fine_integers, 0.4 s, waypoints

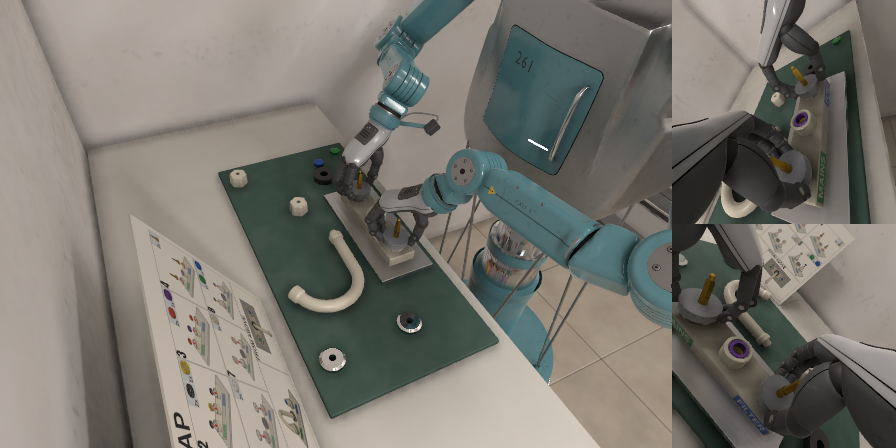R 377 -138 866, 0 0 -100, 99 17 0, 40, tips 10 19 124, 24 74 125, 6 74 125. L 379 12 866, 1 0 -100, -65 76 -1, 40, tips 19 -19 124, 24 -74 126, 5 -73 125. Base. Camera 754 497 1480, -33 -64 -70, -90 43 3
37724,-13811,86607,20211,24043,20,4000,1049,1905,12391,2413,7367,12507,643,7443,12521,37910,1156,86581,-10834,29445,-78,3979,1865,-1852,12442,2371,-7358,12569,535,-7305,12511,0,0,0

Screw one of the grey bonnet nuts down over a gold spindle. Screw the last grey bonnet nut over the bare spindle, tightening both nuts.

37752,-13879,86609,19835,24316,-3,4459,1063,1602,12394,2416,7673,12497,681,7721,12530,37939,1061,86581,-11346,29250,-77,4374,1857,-1608,12459,2397,-7616,12563,526,-7569,12527,-11,12,3
